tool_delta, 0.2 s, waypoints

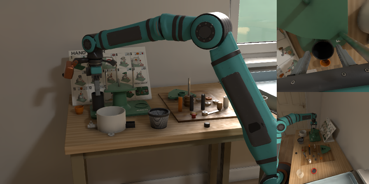R -205 394 1353, 0 100 0, 19 0 -98, 67. Camera 505, -1 29 96, 100 3 0

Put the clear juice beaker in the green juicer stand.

R501500433500500500500
